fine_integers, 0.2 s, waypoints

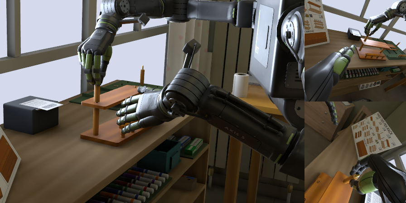R 520 -64 171, 2 5 -100, 39 92 5, 8, tips 14 37 124, 24 59 125, 6 60 125, -10 41 57, -22 41 52. L 335 202 159, -34 -74 -57, -93 37 7, 30, tips 56 -104 74, 27 -144 97, 4 -154 102, -18 -145 97, -40 -123 85. Base. Camera 372 1246 469, 0 -97 -26, -100 -1 6
51978,-6415,17146,6220,30723,754,780,1434,3659,12392,2429,5912,12517,626,5966,12526,-960,4130,5721,-2159,4100,5182,33524,20246,15915,12887,-18337,5867,2994,5554,-10391,7441,2669,-14391,9652,414,-15380,10201,-1751,-14491,9707,-3996,-12319,8479,0,0,0

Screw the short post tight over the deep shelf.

51933,-6394,16975,10976,29291,715,0,1559,4554,12111,2306,5313,12319,616,5381,12245,-1014,4205,5651,-2130,4109,5164,33618,20252,15760,12898,-18337,5853,2987,5566,-10376,7502,2669,-14343,9672,415,-15377,10205,-1725,-14517,9669,-4005,-12359,8397,-4,5,-4
